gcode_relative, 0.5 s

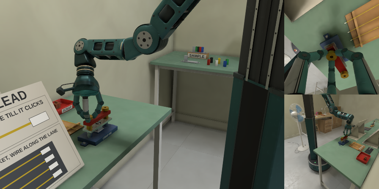R 418 -275 103, -2 -5 -100, -23 -97 6, 24, tips 0 -21 151, 17 10 151, -17 10 151. Base. Camera 512 648 514, -29 -90 -34, -95 31 1

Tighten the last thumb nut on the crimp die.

G91 G1 X-0.4 Y0.2 Z-1.1 A-0.1 B0.0 C-59.9 S9.1
M100 (index) -0.1 -0.1 1.1
M100 (middle) -0.1 0.0 1.0
